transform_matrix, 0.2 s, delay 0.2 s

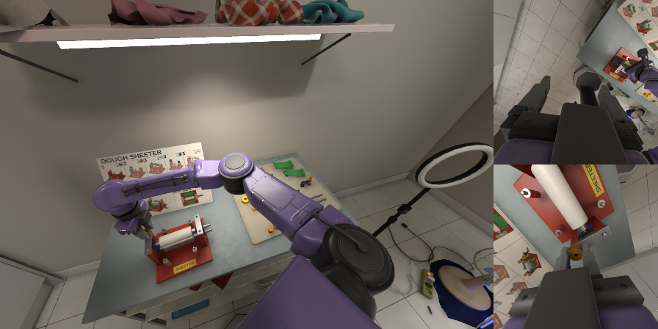R 553 20 154, 0 -1 -100, -73 68 0, 26. L 550 300 475, 0 0 -100, 0 -100 0, 94. Base. Head -42 42. Camera 112 -57 718, 55 -50 -67, -67 -74 0
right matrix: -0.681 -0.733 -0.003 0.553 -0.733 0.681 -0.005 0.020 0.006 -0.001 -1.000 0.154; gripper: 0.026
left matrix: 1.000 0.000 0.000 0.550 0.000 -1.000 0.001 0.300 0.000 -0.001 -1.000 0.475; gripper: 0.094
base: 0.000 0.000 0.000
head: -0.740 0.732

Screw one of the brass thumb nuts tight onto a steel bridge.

right matrix: -0.968 -0.251 -0.006 0.553 -0.251 0.968 -0.003 0.021 0.006 -0.001 -1.000 0.155; gripper: 0.000
left matrix: 1.000 0.000 0.000 0.550 0.000 -1.000 0.000 0.301 0.000 0.000 -1.000 0.475
head: -0.739 0.732
